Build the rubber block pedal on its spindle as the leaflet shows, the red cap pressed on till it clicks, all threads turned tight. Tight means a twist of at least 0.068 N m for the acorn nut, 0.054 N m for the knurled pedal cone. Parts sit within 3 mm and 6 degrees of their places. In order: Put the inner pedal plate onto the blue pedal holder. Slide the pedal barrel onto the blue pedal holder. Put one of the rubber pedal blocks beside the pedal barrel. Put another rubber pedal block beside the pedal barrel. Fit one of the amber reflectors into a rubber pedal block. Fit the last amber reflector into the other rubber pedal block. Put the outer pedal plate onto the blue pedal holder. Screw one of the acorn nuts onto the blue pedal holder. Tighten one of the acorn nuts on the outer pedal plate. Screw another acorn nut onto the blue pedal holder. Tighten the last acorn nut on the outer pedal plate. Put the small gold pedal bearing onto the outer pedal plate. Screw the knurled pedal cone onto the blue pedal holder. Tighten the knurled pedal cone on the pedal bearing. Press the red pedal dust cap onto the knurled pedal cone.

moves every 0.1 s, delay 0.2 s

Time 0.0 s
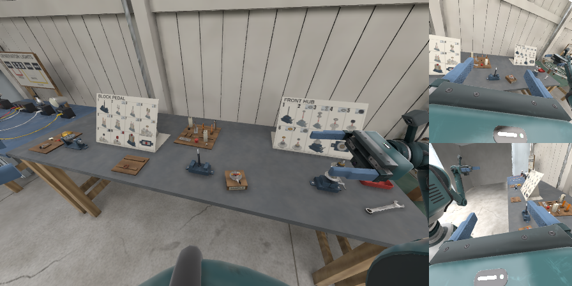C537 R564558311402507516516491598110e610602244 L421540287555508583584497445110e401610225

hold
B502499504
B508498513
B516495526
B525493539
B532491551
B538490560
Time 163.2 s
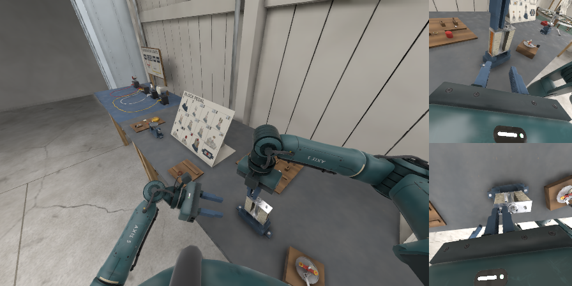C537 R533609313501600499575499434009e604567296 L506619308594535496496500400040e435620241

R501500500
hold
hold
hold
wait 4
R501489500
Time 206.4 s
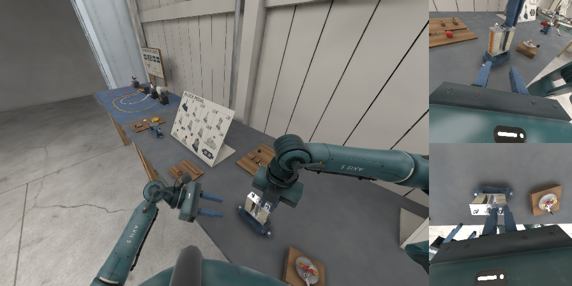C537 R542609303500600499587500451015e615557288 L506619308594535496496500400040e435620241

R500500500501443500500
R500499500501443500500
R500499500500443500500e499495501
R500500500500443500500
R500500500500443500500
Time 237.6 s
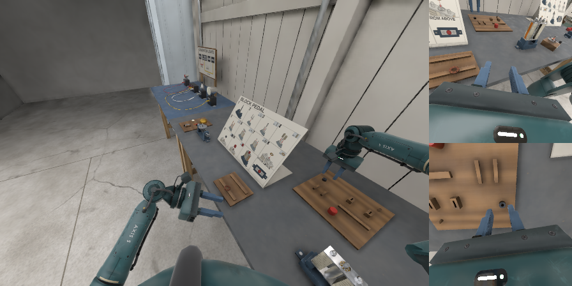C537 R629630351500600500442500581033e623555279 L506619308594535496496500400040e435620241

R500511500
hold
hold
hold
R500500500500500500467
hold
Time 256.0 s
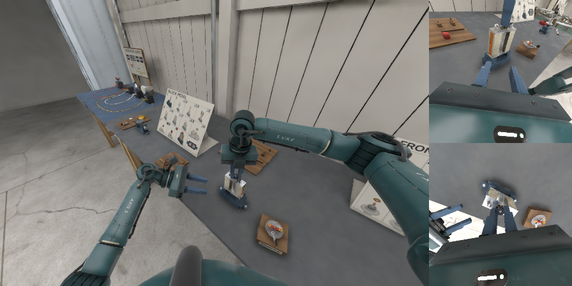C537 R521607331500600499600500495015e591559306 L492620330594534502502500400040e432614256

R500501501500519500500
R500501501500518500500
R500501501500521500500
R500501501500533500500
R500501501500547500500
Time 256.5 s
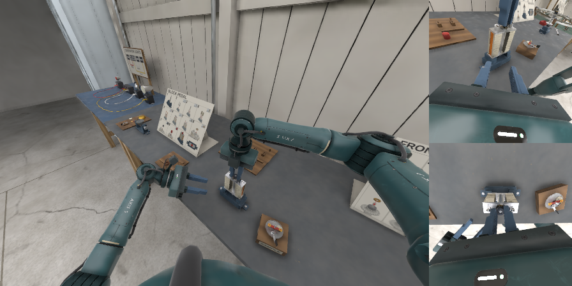C537 R521607331500600499586500449015e591559306 L492620330594534502502500400040e432614256

R500501501500554500500
R500501501500554500500
R500501501500542500500
R500501501500527500510
R500501501500513500506
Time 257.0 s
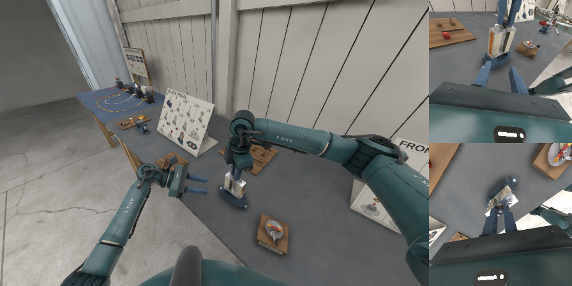C537 R521607331500600499520499402015e591561306 L492620330594534502502500400040e432614256

hold
hold
R500499499500498500500
R500498499500492500500
R500497500500482500500
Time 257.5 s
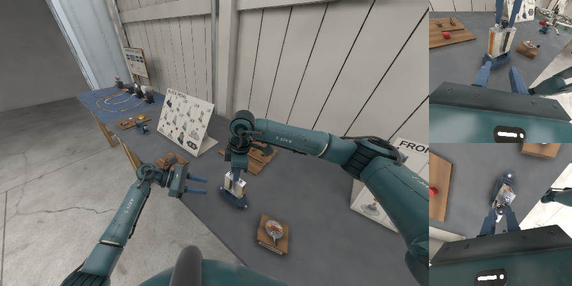C537 R521608332500600499495499400021e591562306 L492620330594534502502500400040e432614256

R500497500500466500500
R500498500500451500500
R501500500500444500500
R501501500500444500500
R500500500500443500500
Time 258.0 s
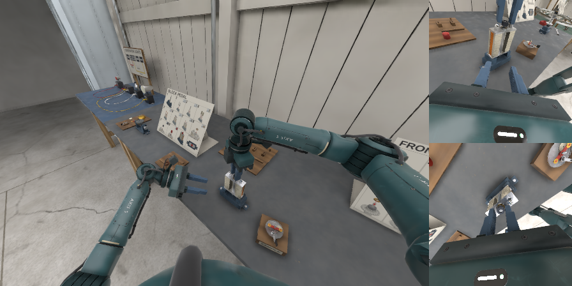C537 R521606331500600499531499405021e591560306 L492620330594534502502500400040e432614256

R500500500500443500500
R500500500500443500500
R500500500500443501500e503492500
R499500500500443501500
R500500500501443500500
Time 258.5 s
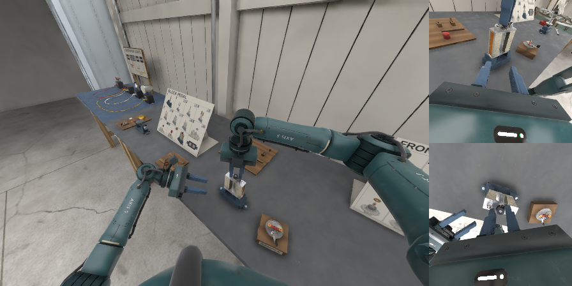C537 R521607331500600499599500488021e591559306 L492620330594534502502500400040e432614256

R500500500501443500500
R500500500500444500500
R500500500500443500500
R500500500500443500500
R500499500500443500500
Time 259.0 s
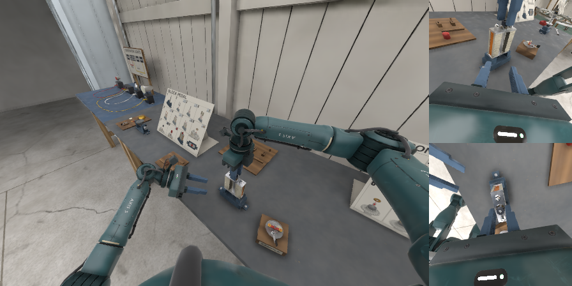C537 R521607331499600500561501580021e592556307 L492620330594534502502500400040e432614256

R500500500500443500500
R500500500500443500500
R500500500500444500500
R500500500500443500500
R500500500500443500500
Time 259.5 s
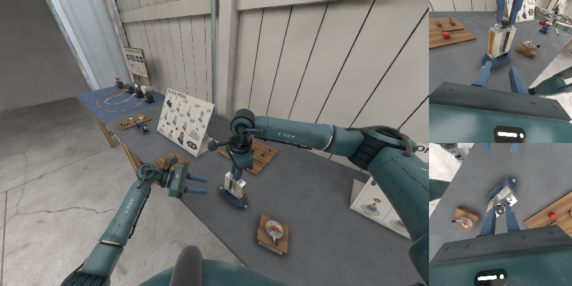C537 R521607331499600499462501593021e592555307 L492620330594534502502500400040e432614256

R500500500501443500500
R500500500501444500500
R500500500500443500500
R500500500500445500500
R500502500500458500500
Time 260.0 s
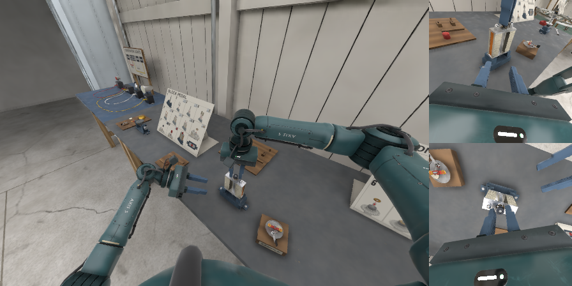C537 R521607331499600500403500525021e592554307 L492620330594534502502500400040e432614256

R500503500500473500500
R500502500500487500500
R500501500
hold
hold
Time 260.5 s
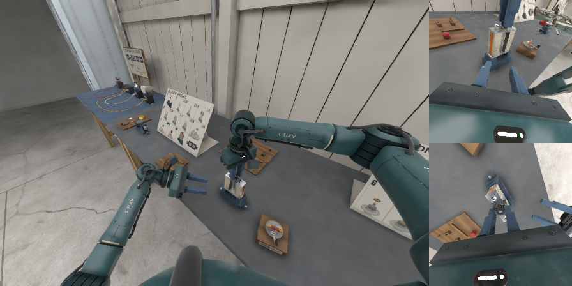C537 R521607331499600500412499452021e592554307 L492620330594534502502500400040e432614256

R500500500500500500478
hold
hold
hold
R500500500500503500500
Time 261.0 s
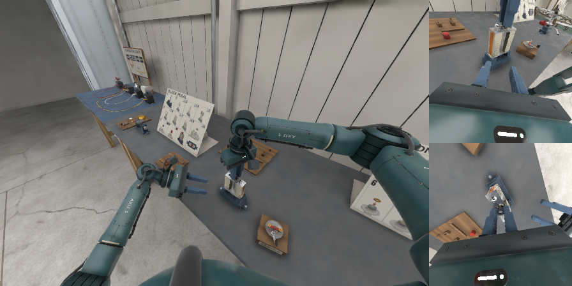C537 R521608331499600500413499451016e592554307 L492620330594534502502500400040e432614256

R500500500500514500500
R500500500500527500500e498498501
R500500500500541500500
R500500500499550500500
R500500500499555500500
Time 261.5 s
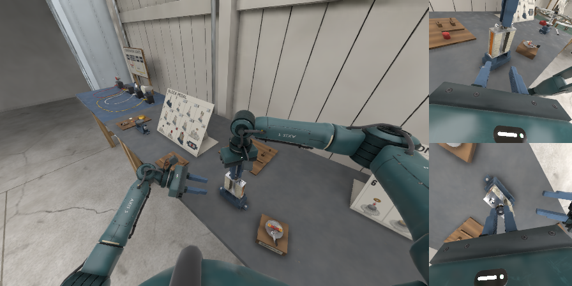C537 R521608331499600500403499476015e592554307 L492620330594534502502500400040e432614256

R500500500500555500500
R500500500500555500500
R500500500500556500500
R499500500500556500500
R499500500500556500500e500500500
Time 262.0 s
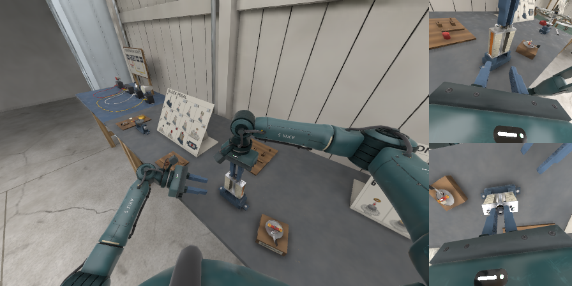C537 R521608331499600499427500569015e592555307 L492620330594534502502500400040e432614256

R499500500500556500500
R499500500500556500500
R499500500500556500500
R499500501500556501500
R499500501500555501500
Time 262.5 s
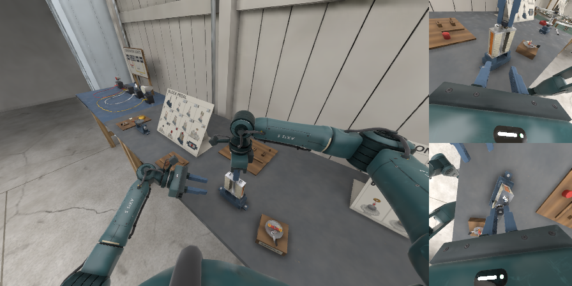C537 R521608331500600500521500598015e591556307 L492620330594534502502500400040e432614256

R499500501500556500500
R499500501500556500500
R499500501500556500500e500501500
R499500501500556500500
R500500501500556500500
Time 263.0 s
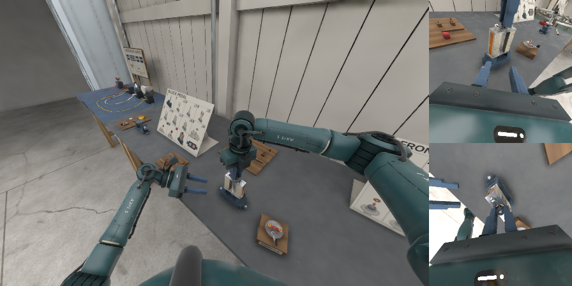C537 R521608331500600499590500543015e591559306 L492620330594534502502500400040e432614256

R500500501500556501500
R500500501500556500500
R500500501500555500500
R500500501500555500500
R500500501500556500500e499502500
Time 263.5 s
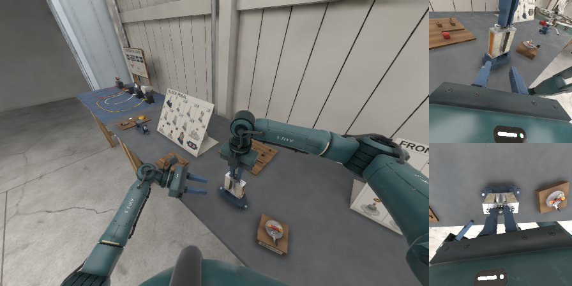C537 R521608331500600499578500437015e591560306 L492620330594534502502500400040e432614256

R500500501500553500500
R500500501500541500500
R500500501500527500510
R500500500500513500506
R500500500500504500500
